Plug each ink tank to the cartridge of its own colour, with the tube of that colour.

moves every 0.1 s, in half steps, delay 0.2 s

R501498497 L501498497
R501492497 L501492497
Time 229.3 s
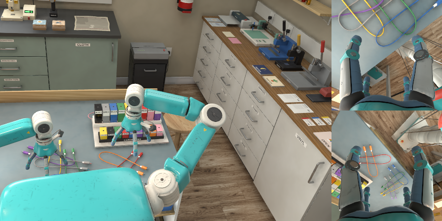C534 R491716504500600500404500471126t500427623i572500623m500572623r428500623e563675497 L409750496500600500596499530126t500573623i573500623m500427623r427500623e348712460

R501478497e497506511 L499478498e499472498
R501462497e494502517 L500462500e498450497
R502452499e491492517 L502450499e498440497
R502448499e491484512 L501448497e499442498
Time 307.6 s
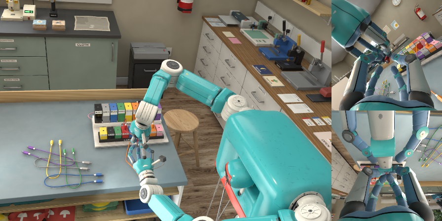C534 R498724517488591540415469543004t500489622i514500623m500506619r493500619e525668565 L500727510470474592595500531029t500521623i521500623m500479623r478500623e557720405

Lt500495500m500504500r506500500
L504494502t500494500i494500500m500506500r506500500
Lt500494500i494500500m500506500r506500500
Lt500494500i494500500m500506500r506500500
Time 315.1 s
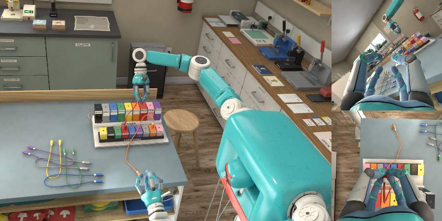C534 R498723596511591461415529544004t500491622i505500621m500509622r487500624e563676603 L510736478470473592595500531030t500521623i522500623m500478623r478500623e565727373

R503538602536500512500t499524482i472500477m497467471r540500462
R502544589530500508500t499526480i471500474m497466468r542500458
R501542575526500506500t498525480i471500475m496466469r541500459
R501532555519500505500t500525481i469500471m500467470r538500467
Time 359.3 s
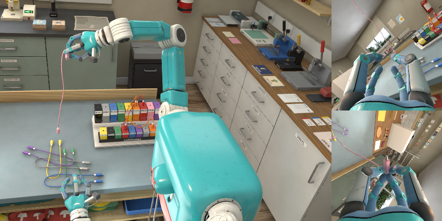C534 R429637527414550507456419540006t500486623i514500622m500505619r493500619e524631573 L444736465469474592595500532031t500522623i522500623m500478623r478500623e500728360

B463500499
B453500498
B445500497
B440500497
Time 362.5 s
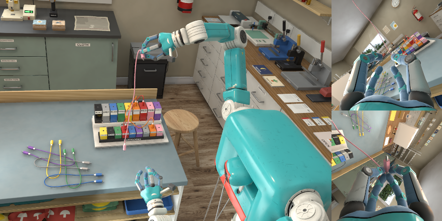C534 R496638545414551509457419540006t500486623i514500622m500505619r493500619e590631589 L510736483471474592595500530031t500522623i522500623m500478623r478500623e564728376

R500514512
R502502503
hold
hold
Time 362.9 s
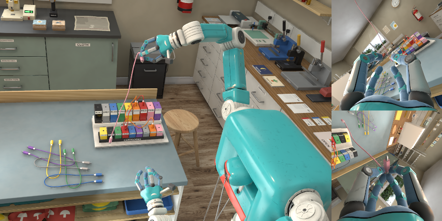C534 R495642548417555511453421540006t500486623i514500622m500505619r493500619e589633591 L510736483471474592595500530031t500522623i522500623m500478623r478500623e564728376

hold
hold
R503496501
hold
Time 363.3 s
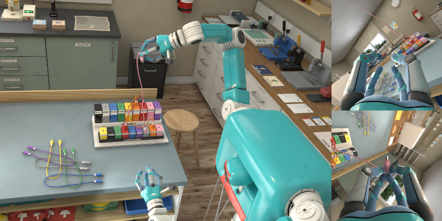C534 R495642548417555511453421540006t500486623i514500622m500505619r493500619e589633591 L510736483471474592595500530031t500522623i522500623m500478623r478500623e564728376

hold
R503498501
hold
hold
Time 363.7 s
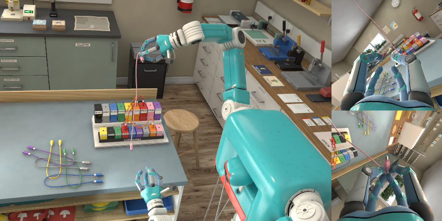C534 R495642548417555511453421540006t500486623i514500622m500505619r493500619e589633591 L510736483471474592595500530031t500522623i522500623m500478623r478500623e564728376

R504510495498500497500
R505530488496500489500
R506560478493500476500
R507586468492498465500
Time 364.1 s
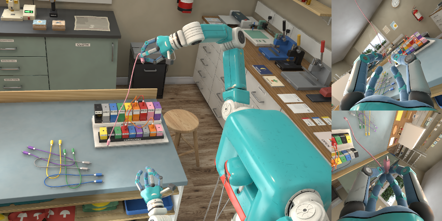C534 R496645547419558510450424541006t500486623i514500622m500505619r493500619e589633590 L510736483471474592595500530031t500522623i522500623m500478623r478500623e564728376

R505602465490496462500
R504610466491498459500e455500486
R504612470492498458500e449502483 L498494513
R500614472494498457500e443506480 L491488533
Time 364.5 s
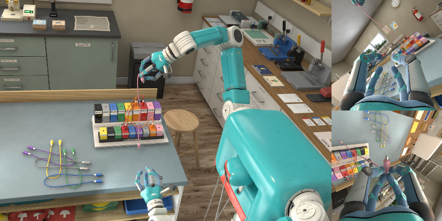C534 R497667540438578504431443544006t500486623i514500622m500505619r493500619e582631587 L510736483471474592595500530031t500522623i522500623m500478623r478500623e564728376

R498614476498500460500e431510475 L483478563
R493614483506502462500e421518471 L474472588
R489616493514504464500e415526463 L472470596
R487618498521506465500e407536454 L474472593
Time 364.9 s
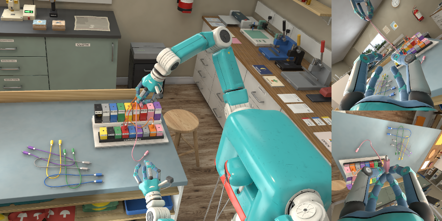C534 R497693534464593504417466545006t500486623i514500622m500505619r493500619e568633581 L506732495471474592595500530031t500522623i522500623m500478623r478500623e560726388

R489604497522504469500e418534448 L480476571500498500500
R493582495519504477500e434534457 L489484545
R498564492515502482500e439558482 L493488529
R504544482510502490500e450568501 L498490517
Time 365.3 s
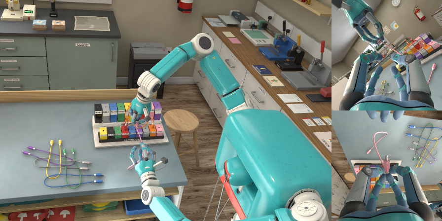C534 R494717534488597522412480544006t500486623i514500622m500505619r493500619e550640571 L501728511470474592595500531031t500522623i522500623m500478623r478500623e557723405

R509524476e467558507
R510506481500500500500
R507498492
hold
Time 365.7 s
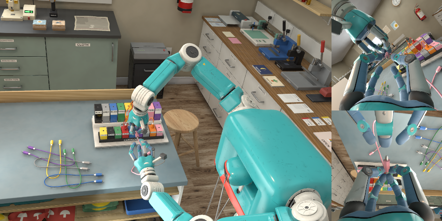C534 R495722530492597525412481544006t500486623i514500622m500505619r493500619e543652572 L501727513470474592595500531031t500522623i522500623m500478623r478500623e557722407

hold
hold
hold
R503496501
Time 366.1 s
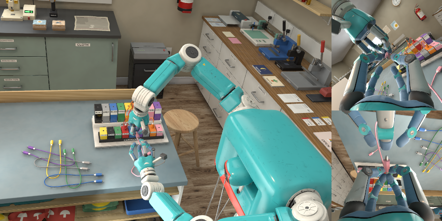C534 R495722530492597524412481544006t500486623i514500622m500505619r493500619e543651572 L501727513470474592595500531031t500522623i522500623m500478623r478500623e557722407

hold
hold
hold
hold
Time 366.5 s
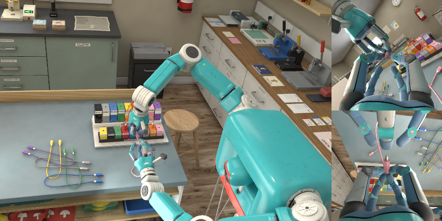C534 R495722530492597524412482544006t500486623i514500622m500505619r493500619e543651572 L501727513470474592595500531031t500522623i522500623m500478623r478500623e557722407

hold
hold
R513492518496500498500e517490518
R529486543491500496500e538480543
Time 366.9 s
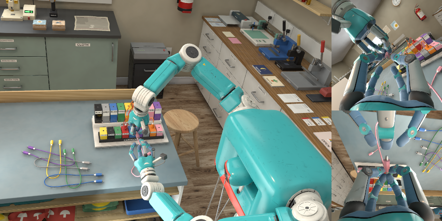C534 R495722530492597524412481544006t500486623i514500622m500505619r493500619e543651572 L501727513470474592595500531031t500522623i522500623m500478623r478500623e557722407

R549478574484500495500e568478574
R561474592478500494500e588492595
R563474595476500491500e592520602
R556476583479500491500
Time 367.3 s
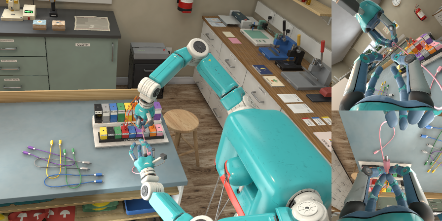C534 R506718546496599511411491545006t500486623i514500622m500505619r493500619e556648586 L501727513470474592595500531031t500522623i522500623m500478623r478500623e557722407

R543482563485500495500
R528488542491500496500
R515492522
hold
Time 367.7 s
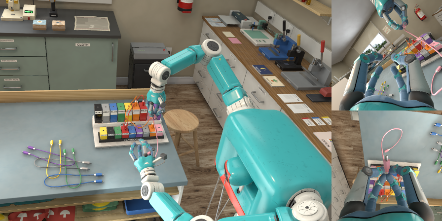C534 R514715557500600500411499546006t500486623i514500622m500505619r493500619e571656602 L501727513470474592595500531031t500522623i522500623m500478623r478500623e557722407

L500498500
hold
hold
hold
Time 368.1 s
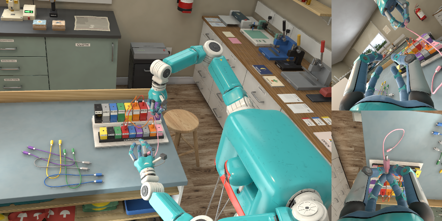C534 R515715558500600500411500546006t500486623i514500622m500505619r493500619e572657602 L500727513470474592595500531031t500522623i522500623m500478623r478500623e557722407

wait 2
Re499508503
hold
R503498501
hold
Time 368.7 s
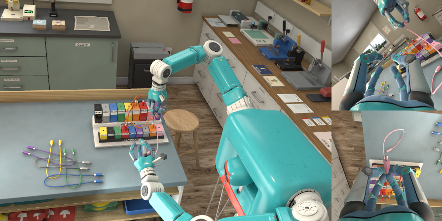C534 R515715558500600500411500546006t500486623i514500622m500505619r493500619e571658602 L501727513470474592595500531031t500522623i522500623m500478623r478500623e557722407

hold
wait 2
R501496502
R501496506500502500500
R503494510
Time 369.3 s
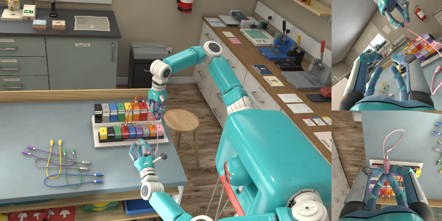C534 R515715558500600501411500546006t500486623i514500622m500505619r493500619e571658602 L501727513470474592595500531031t500522623i522500623m500478623r478500623e557722407

R502492512501504502500
R502492515502506503500
R501492518502506503500
R502490520501506502500
